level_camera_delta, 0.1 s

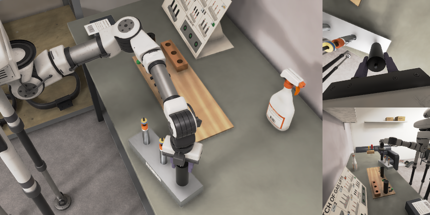R 20 1054 610, 0 100 1, 95 0 -31, 43. Base. Camera 1209, -3 78 63, 100 4 0

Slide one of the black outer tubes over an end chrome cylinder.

R500500500500500500515 B500500500
